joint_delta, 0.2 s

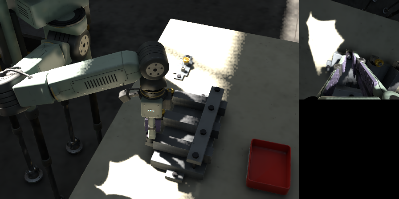R joints 64 103 -71 112 -70 103 -168, 648 -45 90, 0 0 -100, -64 77 0, 16. Torso joints 583. Base. Camera 1134 -553 895, -50 51 -70, 72 70 0

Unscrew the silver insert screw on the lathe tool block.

R504510493498506490581507 B500500500
